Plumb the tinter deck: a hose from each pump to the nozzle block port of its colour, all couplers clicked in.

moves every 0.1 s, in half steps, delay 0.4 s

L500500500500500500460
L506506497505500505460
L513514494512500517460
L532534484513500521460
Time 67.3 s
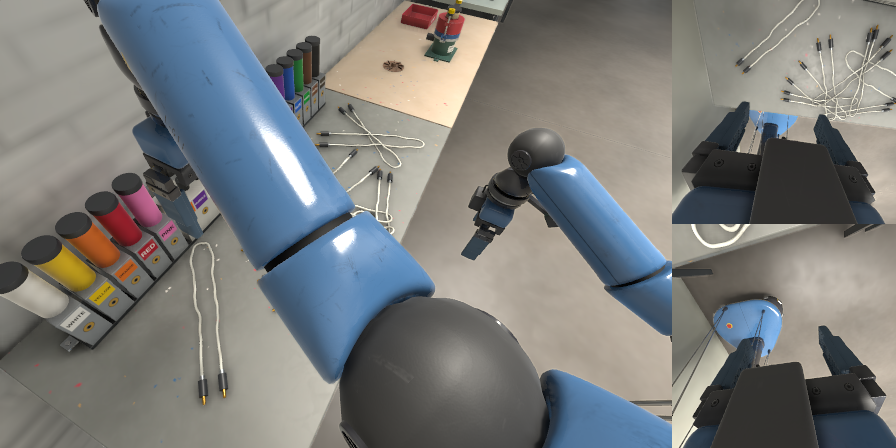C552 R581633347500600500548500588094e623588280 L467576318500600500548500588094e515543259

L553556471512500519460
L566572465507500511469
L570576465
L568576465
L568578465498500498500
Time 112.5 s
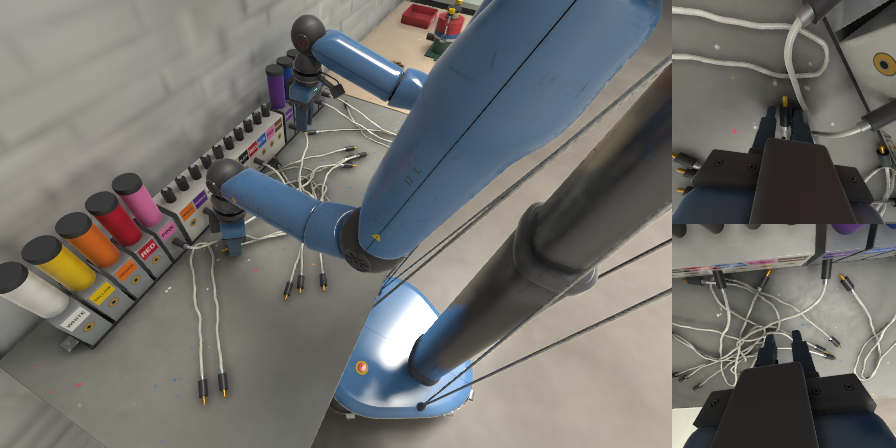C552 R485629434493600503535499594024e563586406 L446664356486599496472500596024e518587314

hold
hold
hold
hold
hold
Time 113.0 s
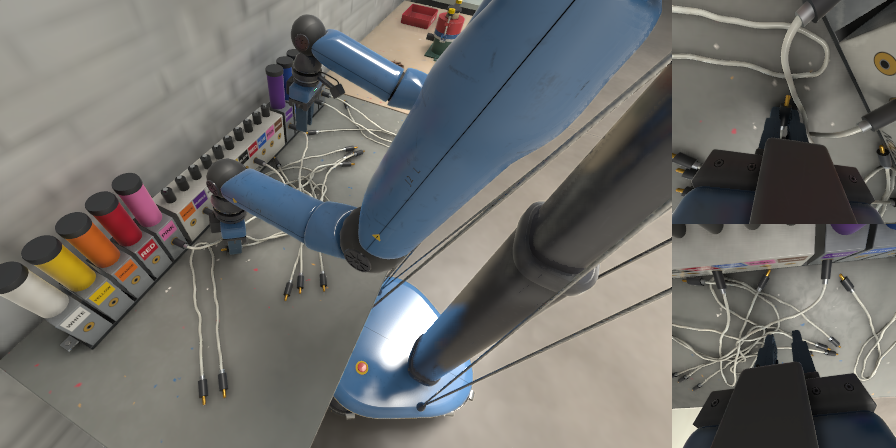C552 R485629434493600503535499594024e563586406 L446664356486599496472500596014e518587314

L500492488500498502500
L500484470499498504500
L497472444497498506500
L489462427497498508500
L474456419497502508500
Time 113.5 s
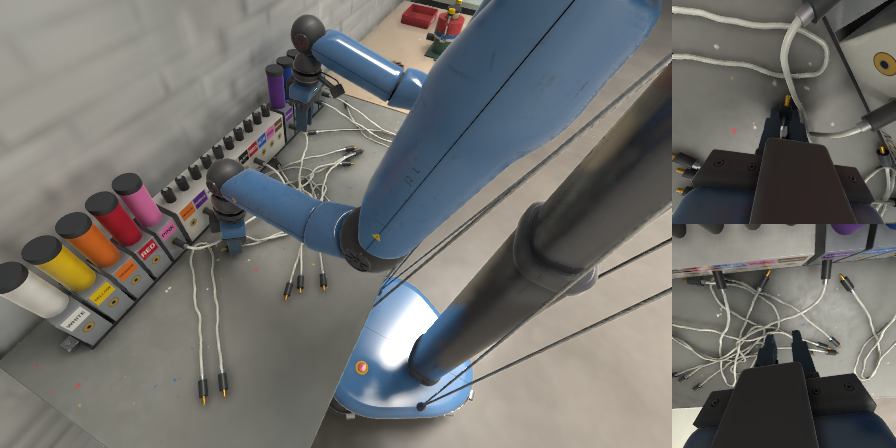C552 R485629434493600503535499594024e563586406 L446663356486599496472500596014e519587313

L460454420497510508500
L448456426497516508500
L441458431497520506500
L435462434497530506500
L431468434499540504500
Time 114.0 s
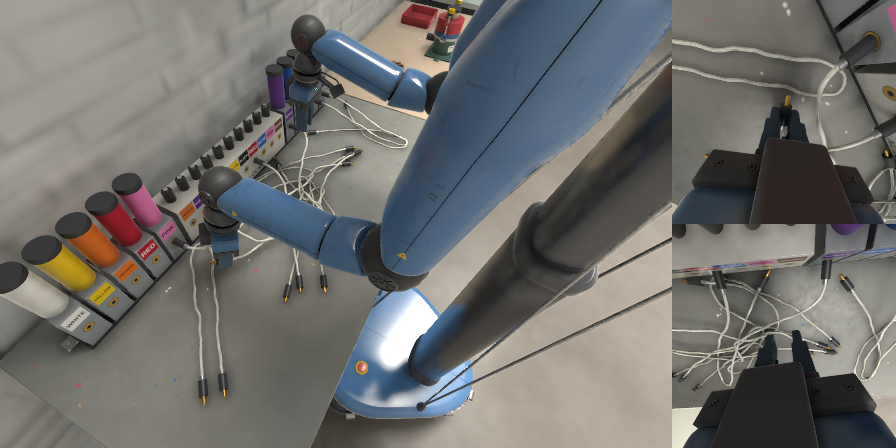C552 R486629434493600503535500594024e563586406 L443654339480598495472499596014e526589307

L429478436499550504500
L430486440498558502500
L429500447498560502500
L432514454500558502500
L449532476500538500500
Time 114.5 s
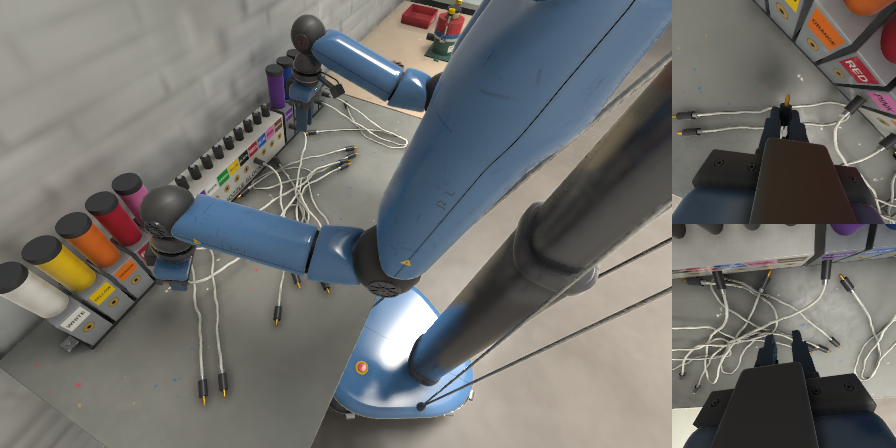C552 R485629434493600503535500594024e563586406 L425644320474597501501499600014e518588306

L467542496498514500500
L485530506
L495512505
hold
hold
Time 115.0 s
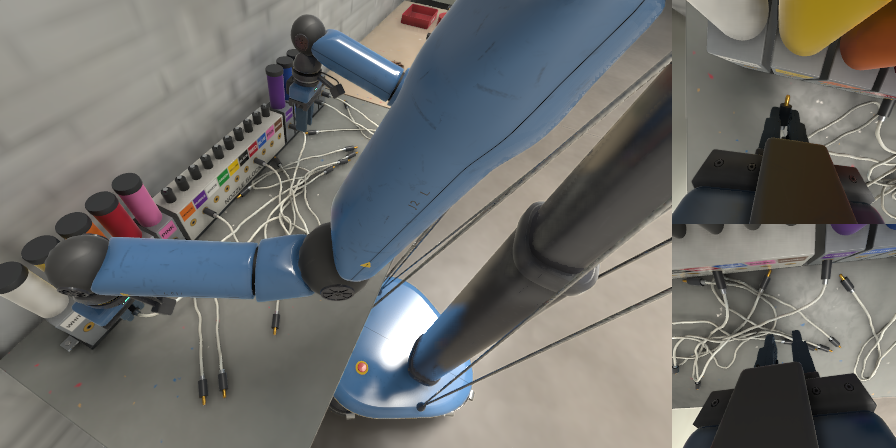C552 R485629434493600503535499594024e563586406 L409648309477596513544499590014e501583303

L500500498500502500500
hold
L500500500
L500500500498500498500
L498498500492500487500
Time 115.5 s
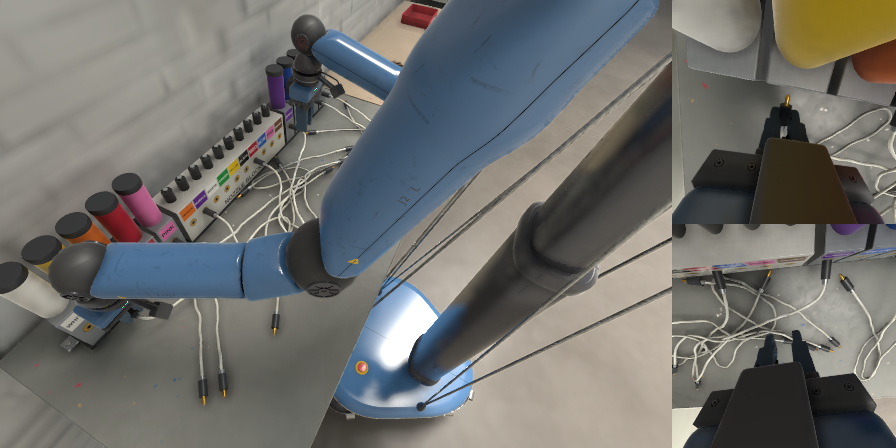C552 R486629434493600503535500594024e563586406 L408651310476596512544500590014e501583303

L496496502487500475500
L490496503490500481500
L488498503
L489500505
L487498506
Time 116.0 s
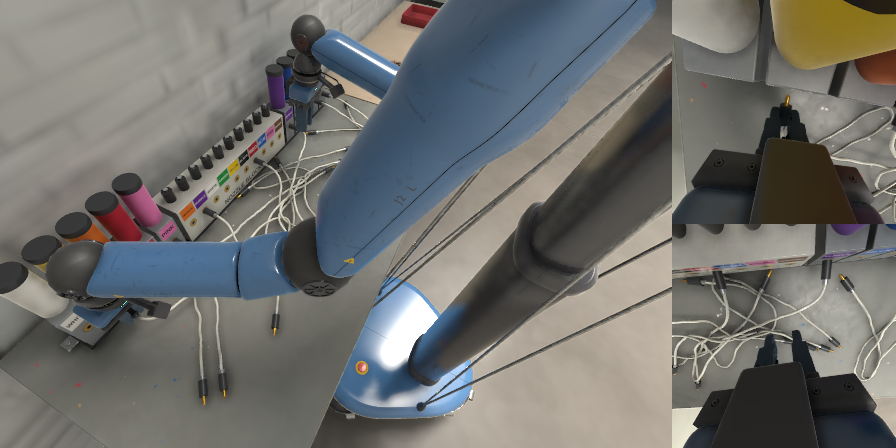C552 R486629434493600503535499594024e563586406 L407651310486599507545500590014e494580304

L485498506
L483498508
L481500508
L481500508
L490500503
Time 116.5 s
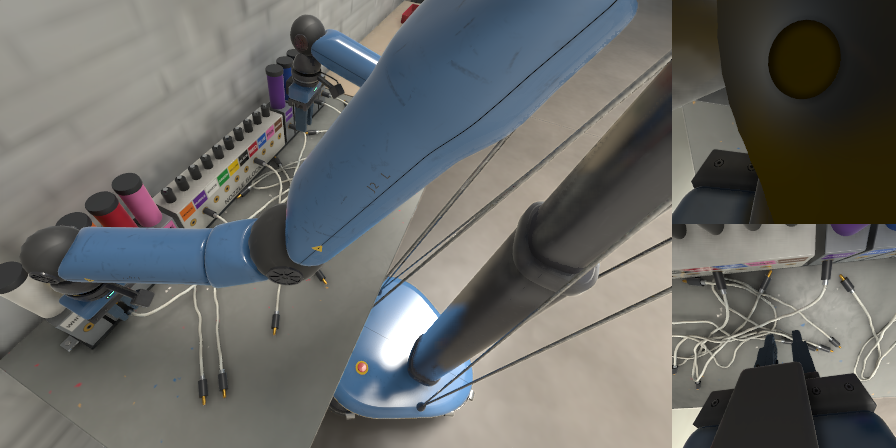C552 R485629434493600503535499594024e563586406 L405651311489599506544500590014e489578305

L496500501
hold
R498500500 L496500501
hold
hold
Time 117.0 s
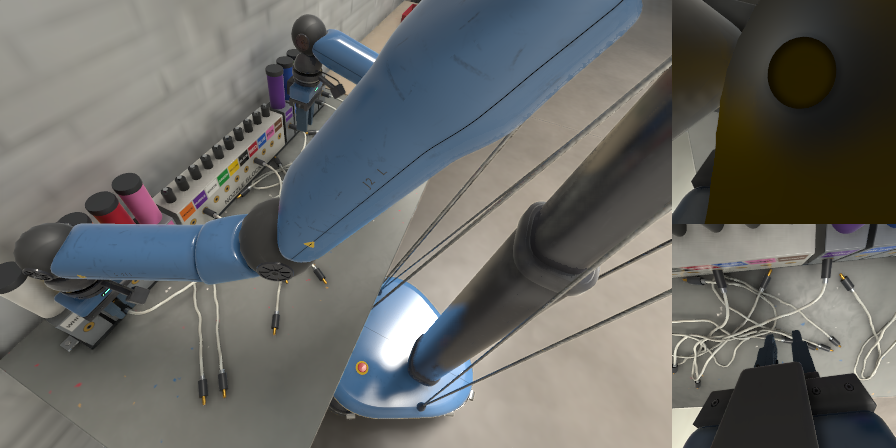C552 R486629434493600503535499594024e563586406 L403651312489599505544500590014e488577306

L498500500500502500500
L500500500500502500510
L500500500500500500505
hold
hold
hold
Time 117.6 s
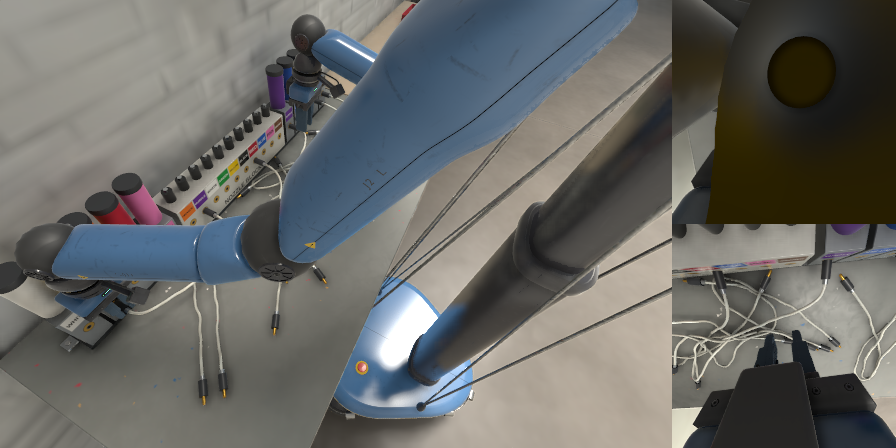C552 R485629434493600503535499594024e563586406 L403651312489599505545500589014e488577305

hold
hold
L500500500502500504500
L500502500503500510500
L498502500506500515500
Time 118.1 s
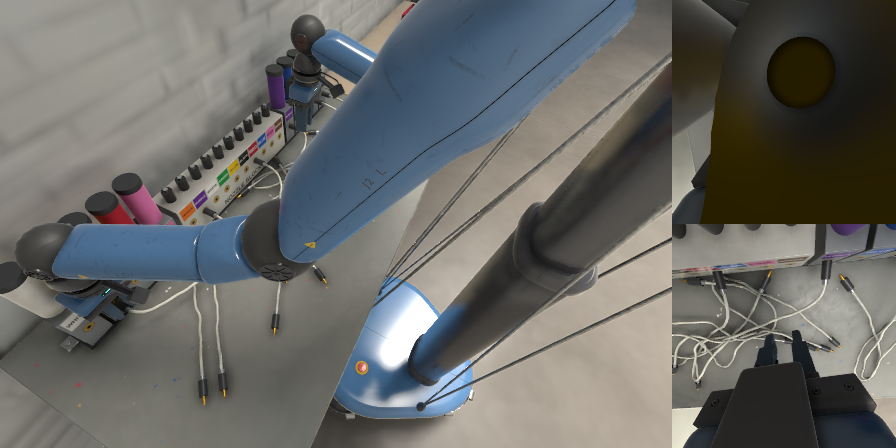C552 R485629434493600503535499594024e563586406 L403651312489599505545500590019e488577306

L498502500508500517500
L498502498508500515500
L498502498505500509500
hold
hold
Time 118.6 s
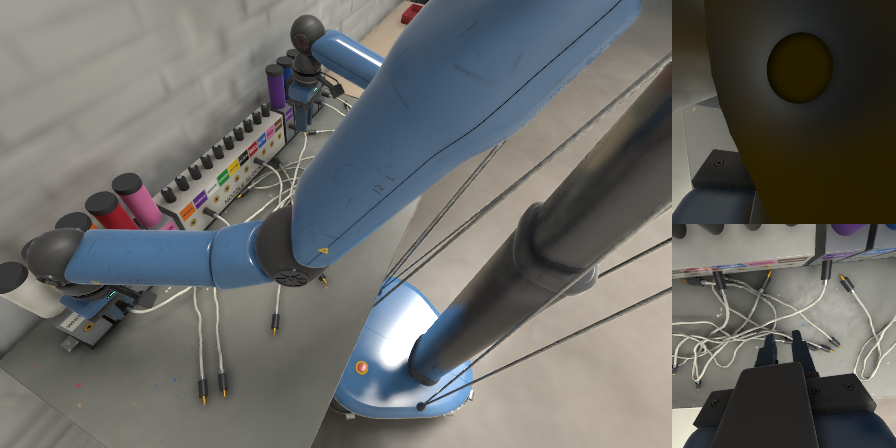C552 R485629434493600503535499594024e563586406 L403651312480597510544500590019e494580305

L500502498500500500481
hold
hold
L500500500
hold
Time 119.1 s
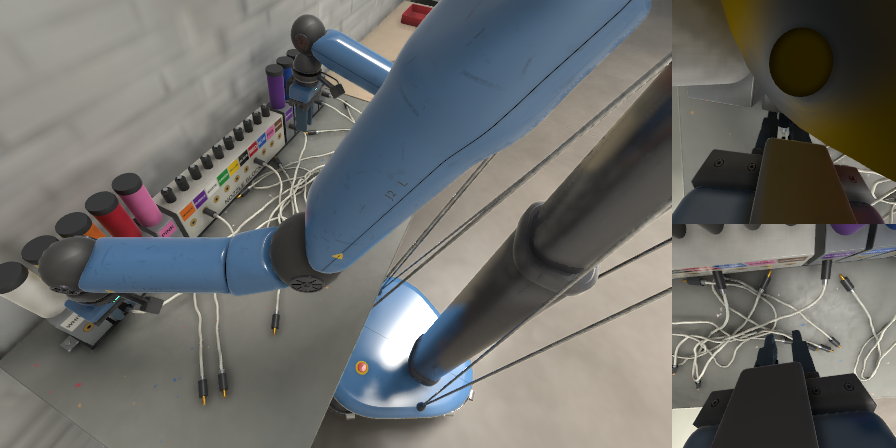C552 R485629434493600503535500594024e563586406 L403652312476596513545500590018e496581304

hold
L490500503498502496500
L481500508
L464500517500502502500
L450502522503502508500
L450504522503500510500
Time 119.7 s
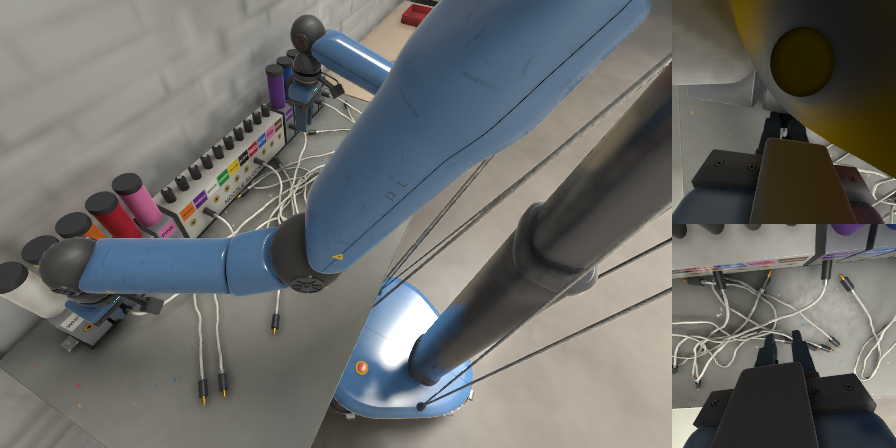C552 R485629434493600503535499594024e563586406 L403652312476596512544500590014e495581304

L458504517
L475502507501500506500
L494500499500502500500
L504500498500502500500
L508500497
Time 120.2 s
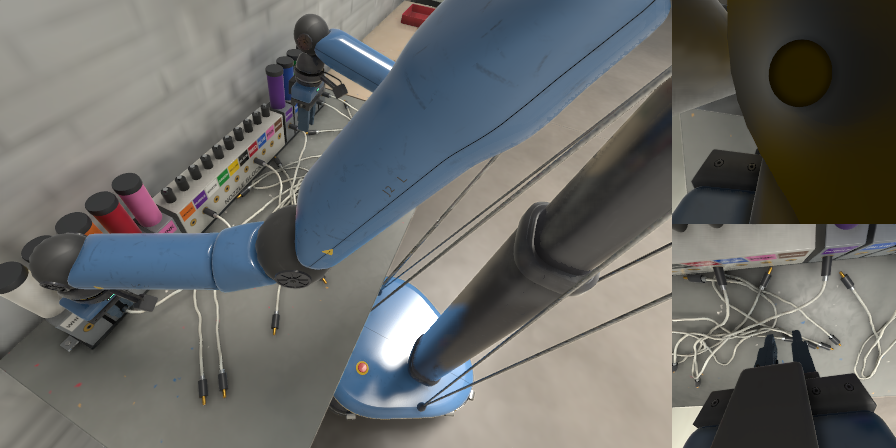C552 R487628433492600503535499594024e563586406 L401651313478597511544500590014e490578305

hold
L506500499
L506500499500502498500
L506500499
hold
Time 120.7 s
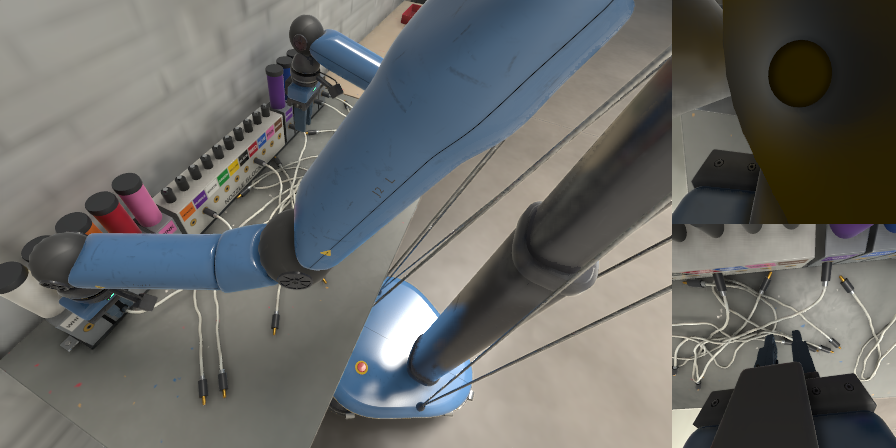C552 R485630435493600503535499593024e563586406 L401651313478597511545500589014e493580305

L508500497498500498510
L508500497
hold
hold
hold
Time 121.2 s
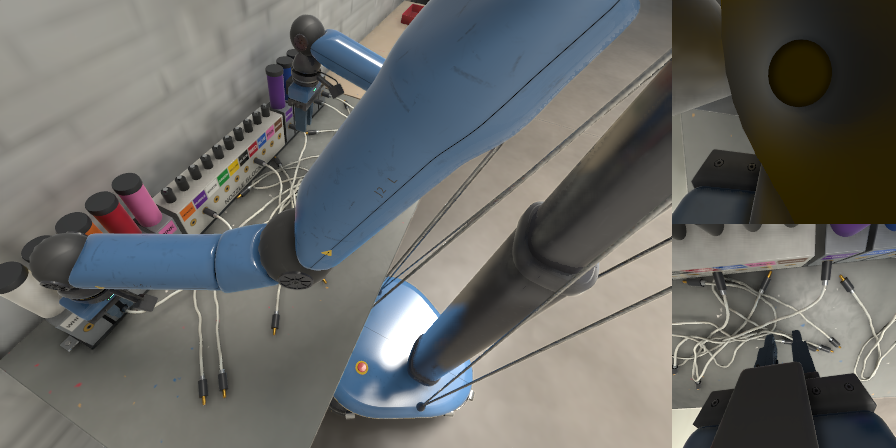C552 R485630434493600503535499594024e563586406 L401651313478597511545500589014e493580305

hold
L500498502
L504484499
L512466498
L535452510500502498500
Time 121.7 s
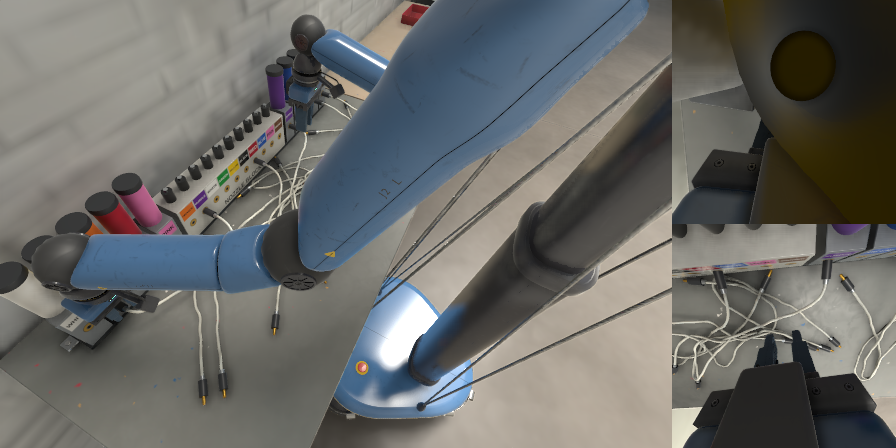C552 R485629434493600503535499594024e563586406 L403651312479597510545500589024e494580304

L562446526
L582454540498502496500
L591468549497504494500
L591476553497504492500
L591478553497504492500
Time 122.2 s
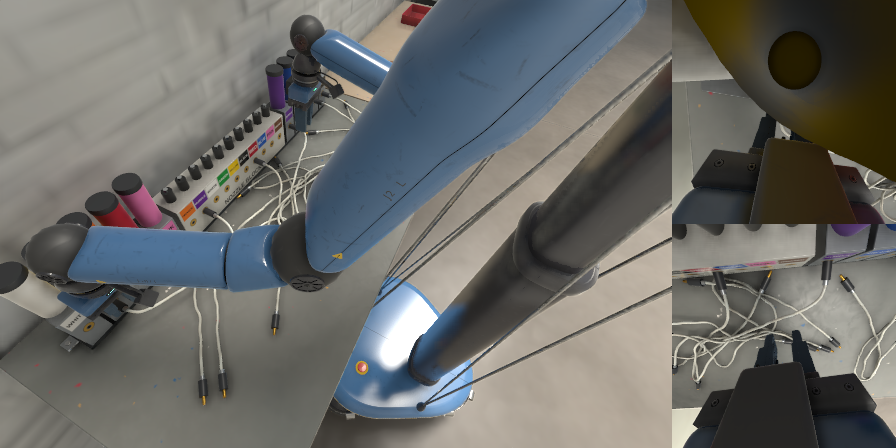C552 R485629434493600503535499594024e563586406 L408643314480597510546500589024e502584305

L591478553497504492500
L593476553497502492500
L593476553497502492500
L593478553497504492500
L593476553497504492500
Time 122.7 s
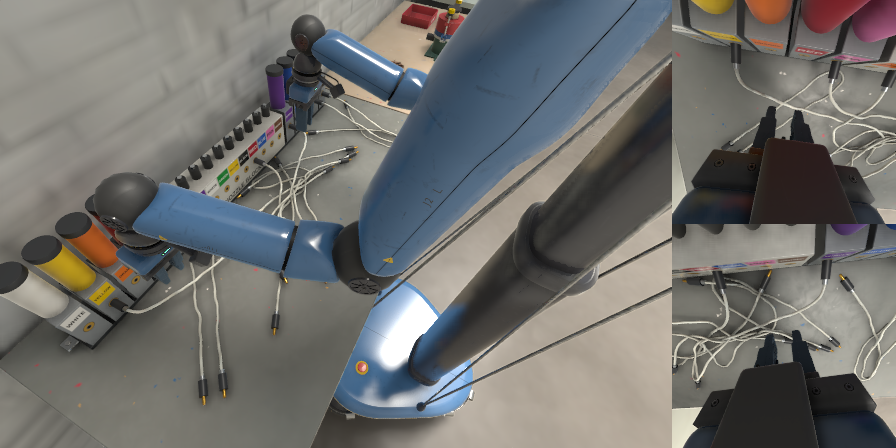C552 R485629434493600503535499594024e563586406 L432635327485599508549500587024e520588307

L593476553497504494500
L591478553497504494500
L587480549497504492500
L570482540
L550486530499502496500
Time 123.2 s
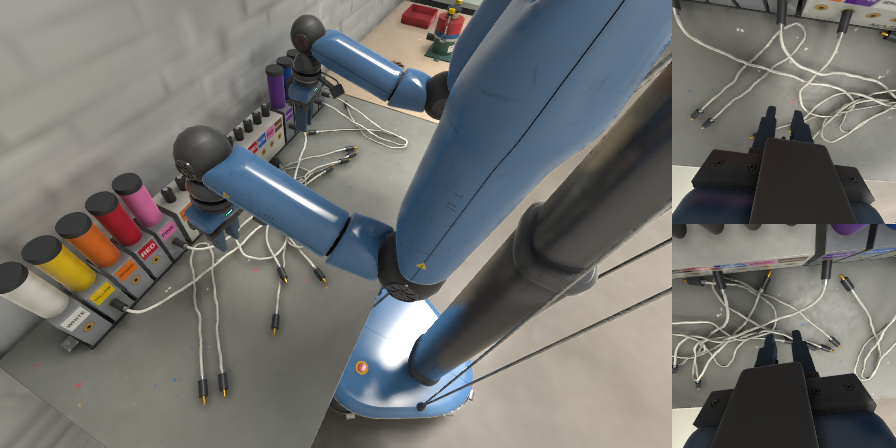C552 R485629434493600503535499594024e563586406 L458628342491599505551501586024e533589303

L528494517499502496500
L513498508
hold
hold
hold
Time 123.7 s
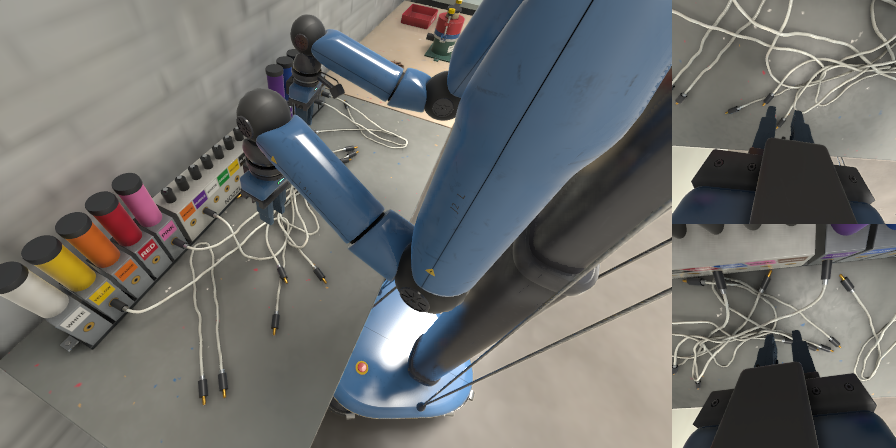C552 R485629434493600503535499594024e563586406 L476623353495600503554501584024e536589300

R511496511 L498500516
R526490527500498500500 L495500537502504502500
R544482547500496502500 L490500568505508505500
R561478565500494502500 L487502590505510507500
R570476572500492500500 L487502602505512507500
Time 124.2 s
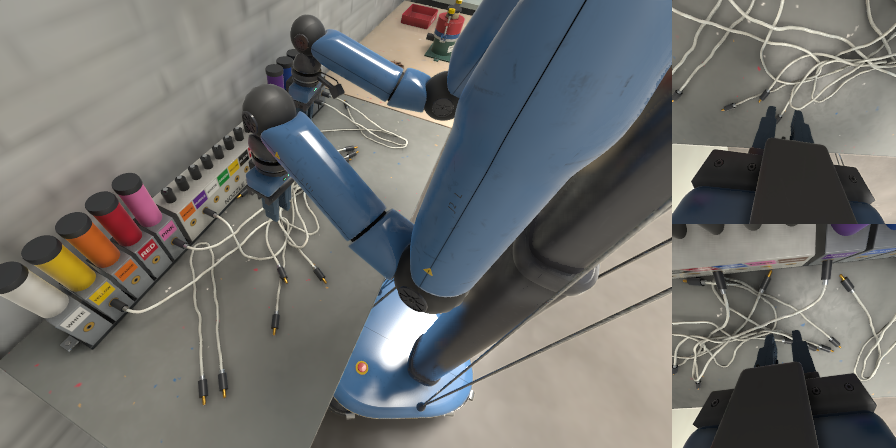C552 R486629435493600503535499594024e564586406 L477623354496600503554500584024e535589301

R570474574500494500500 L487502606505512507500
R570474574500494502500 L485502607507512507500
R565474570500494502500 L485502605507512507500
R553478556500494500500 L485502605507512507500
R537486538 L485502605509512507500
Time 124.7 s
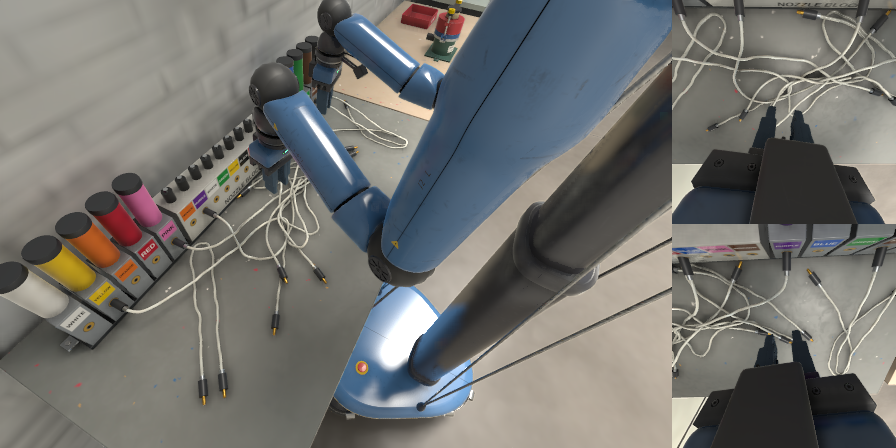C552 R502623452491600503530500595024e571587408 L474624379490599507562501579024e526588313

R519492522 L485502605509512507500
R507496509 L485502605509514507500
R502498504 L485500605509514507500
L486500599507512507500
L488500578507508505500
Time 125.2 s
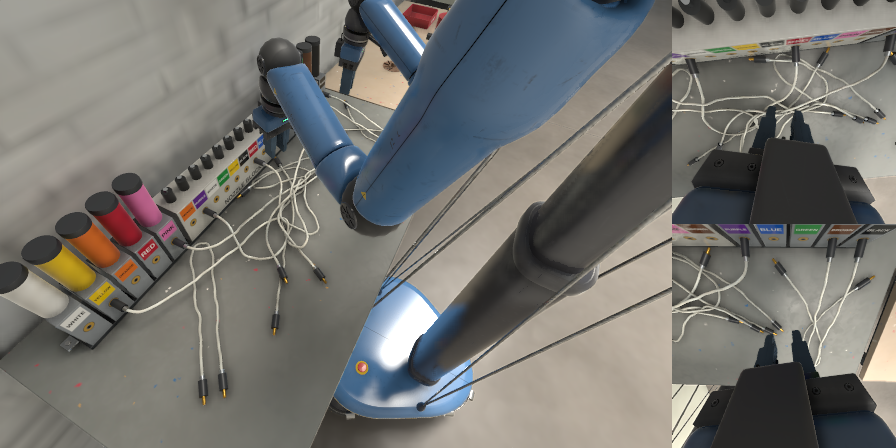C552 R515618465490599502526501596024e573587410 L469625408485598515570500571024e517583331

L491500556504506503500
L496500529
L497500510502502500500
L498500502
hold
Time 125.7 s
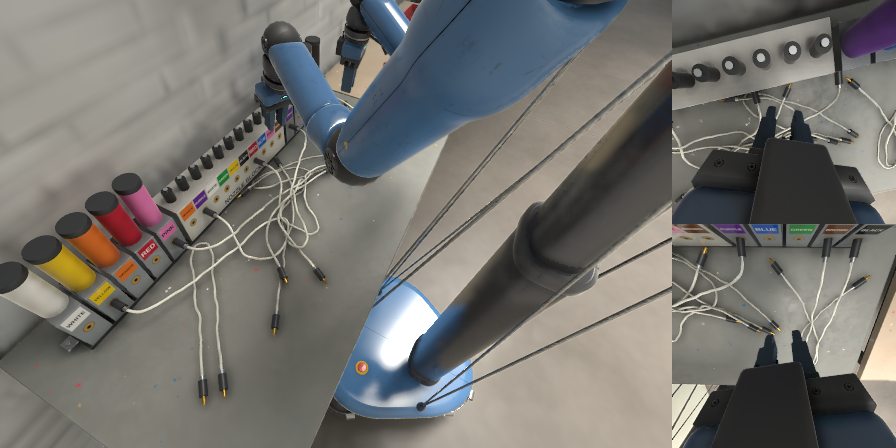C552 R515618466490600502526501596024e573587411 L466625432481596522577500564024e512575347

hold
hold
R500500500
R500510500e500510498 L500508500e502510500
R500526498e502526498 L500524500e502526500
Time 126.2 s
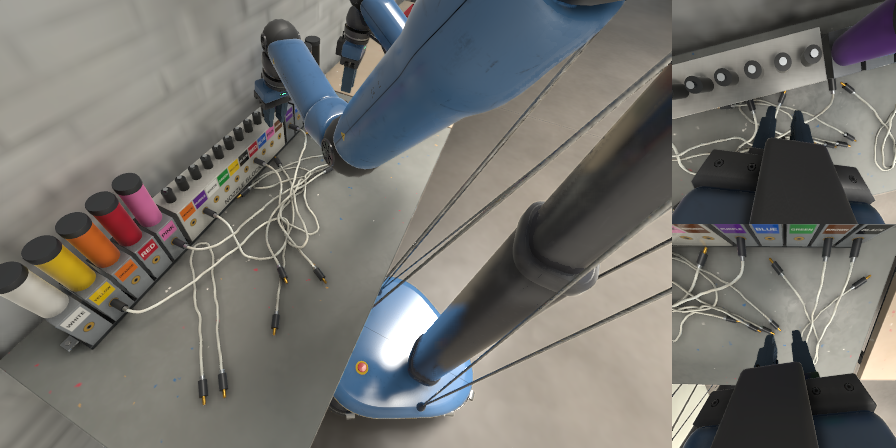C552 R515618466490600502526501596024e573587411 L466625433482596523577500563024e511574348

R500540498e502538498 L500540500e502538500
R500548500e502542498 L500550500e502542498
R500548502e502542498 L500548500e502542498
R500542500e500540500 L500542500e502542498
R500538500e500540500 L500538500e500540500
R500528500e498540502 L500530500e500540500
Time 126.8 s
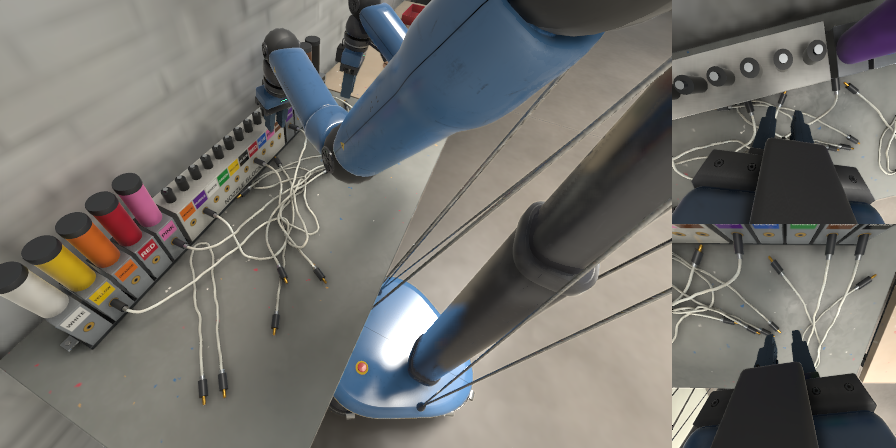C552 R515627465490600502526501596024e573595410 L466634433482596523577500563024e511582348

R502514500e498528502 L500514500e500528500
hold
hold
R500500498
hold
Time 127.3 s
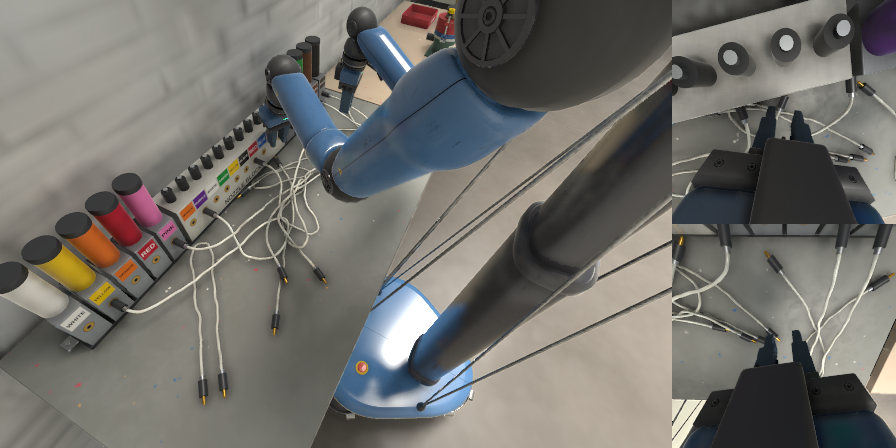C552 R515636466490600502526501596024e573605411 L466643433482596523577500563024e511592348

hold
L500510500502502502500
L500524502502504502500
L500544502502510504500
L499562506504514503500
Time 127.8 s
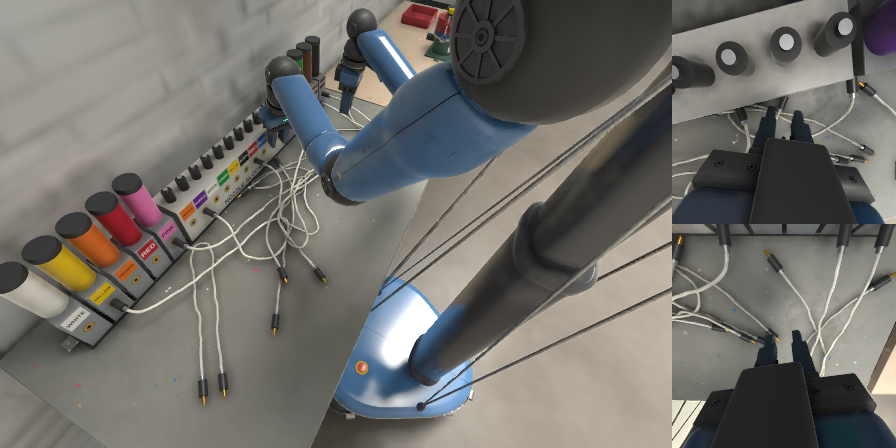C552 R515635466490600502526501596024e573605410 L466643433482596523577500563024e511592348

L499574504504512503500
L499572504504508503500
L498550502
L500524500
L500508500
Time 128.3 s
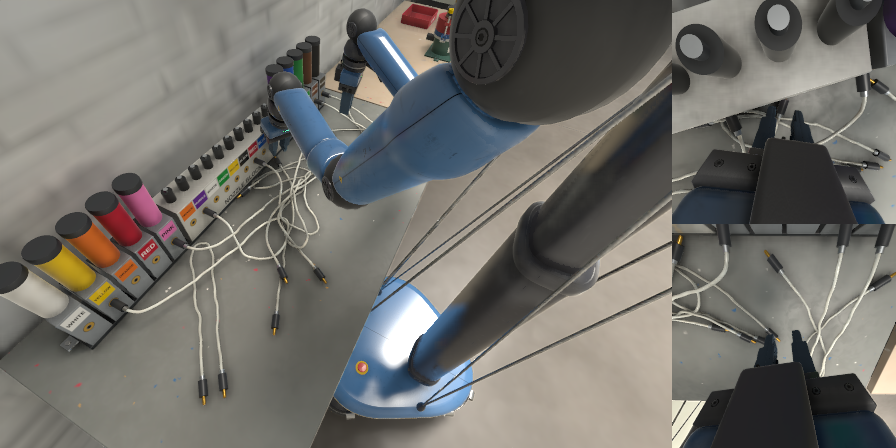C552 R515635466490600502526501596024e573605410 L465654434481595527582500557024e512593347

hold
hold
L500500500500500500476
hold
hold
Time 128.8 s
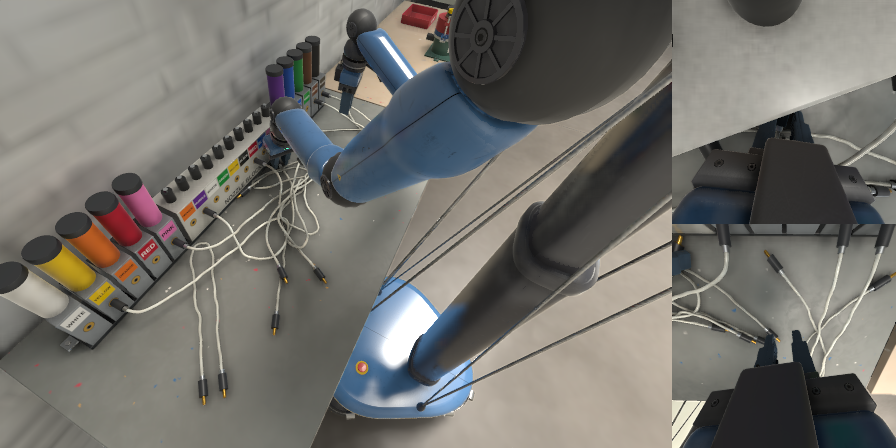C552 R515636466490600502526501596024e573605410 L465664434481594528583500555024e511592348

hold
hold
hold
hold
hold
L501486496502498500500
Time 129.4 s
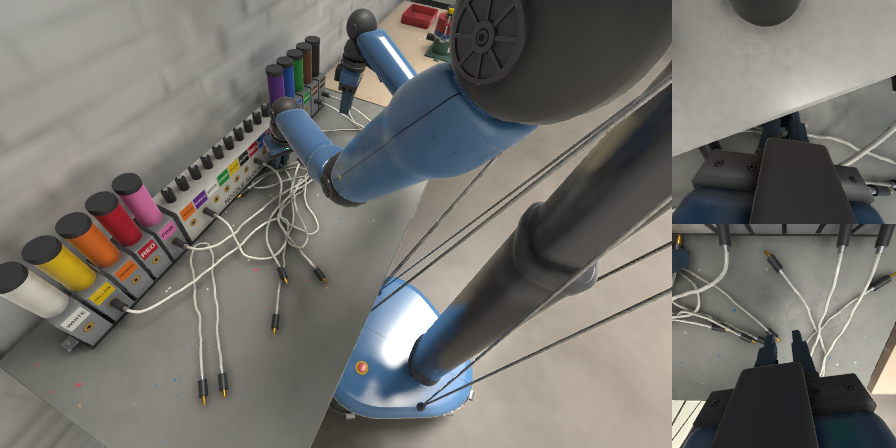C552 R515636466490600502526501596024e573605410 L465664435481594528583500555014e511592348

L503468492504496501500
L504444487504490503500
L504428481505484505500
L498426466505472505500
L490438451505458505500
L480462436504446503500
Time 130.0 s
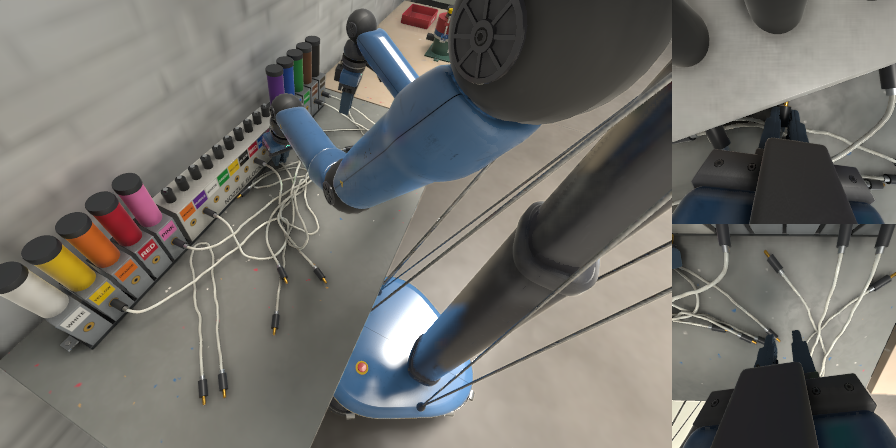C552 R515636466490600502526501596024e573605410 L466657433479593530581500558014e513595344

L470484425502440502500
L468496419500438502500
L468500419500438502500
L469500417500440500500
L473502417498442498500
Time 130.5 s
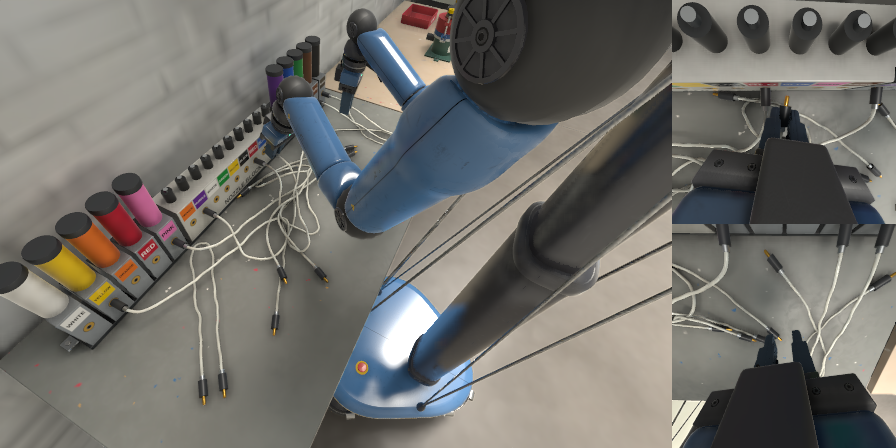C552 R515636466490600502526501596024e573605410 L462643418464591522551499586014e518600334

L473502417498442498500
L473504417500444498500
L475504414500448498500
L475504414500452498500
L473504415500460498500
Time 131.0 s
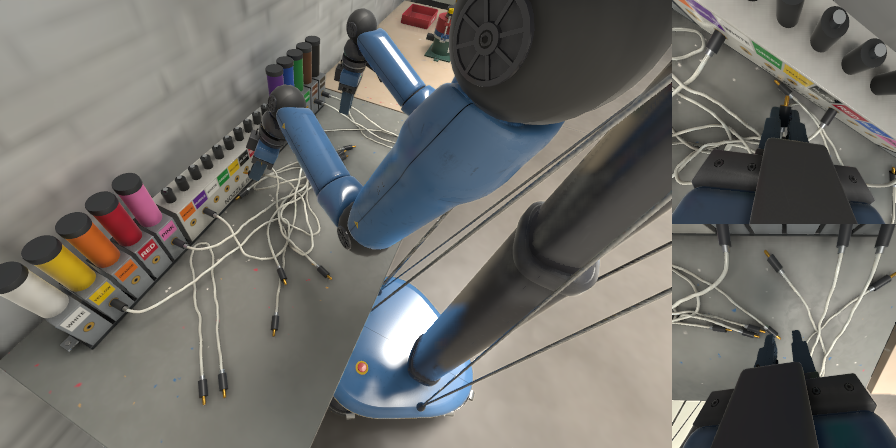C552 R515636466490600502526501596024e573605410 L454644396458591498495500600014e518602328

L473502413498468500500
L473502413498478500500
L475502414498484500500
L477502426498488500500
L483502442500490500500
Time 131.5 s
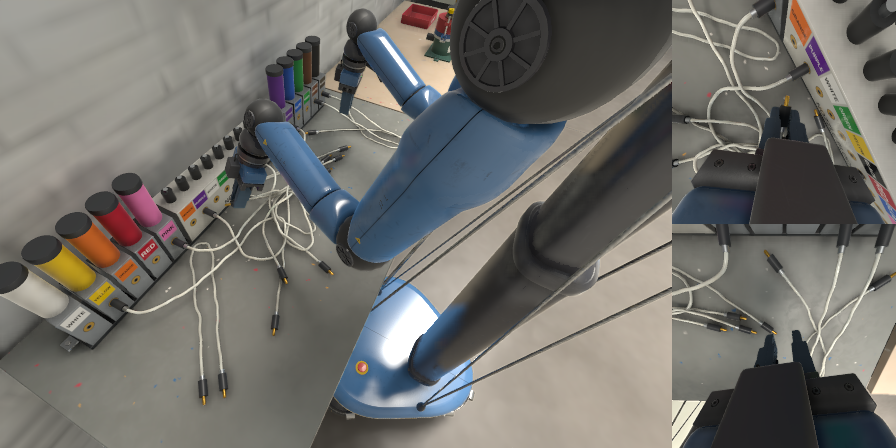C552 R515636466490600502526501596024e573605410 L446645372464591482455500589014e518603322

L489500463500494502500
L494500483
hold
hold
hold
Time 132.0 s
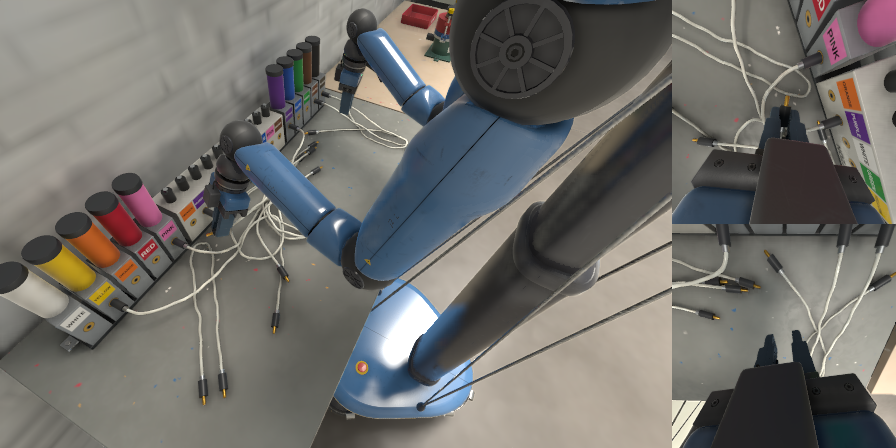C552 R515636466490600502526501596024e573605410 L441646355466591478445499583014e520605315

hold
L493500489500506500500
L485500478500512500500
L473500461500522498500
L463500444500534498500
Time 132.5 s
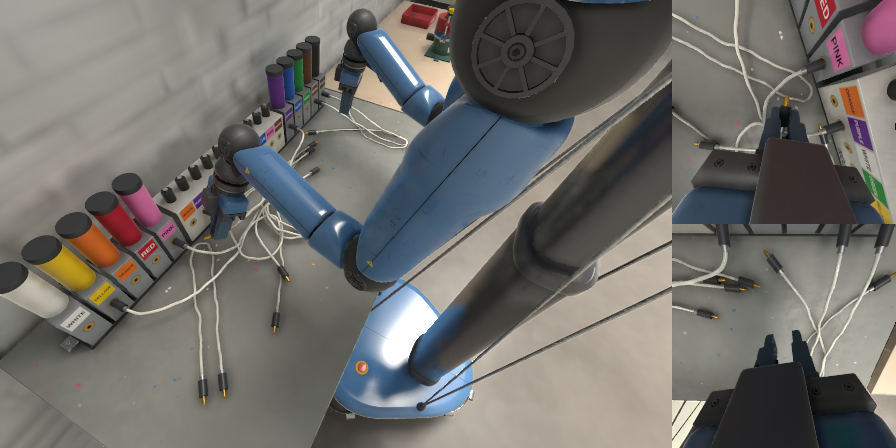C552 R515636466490600502526501596024e573605410 L441646354466591478445500583014e520605315

L458502439500546498500
L454502441500554498500
L457502449500562498500
L462502458500566498500
L464506468498568498500
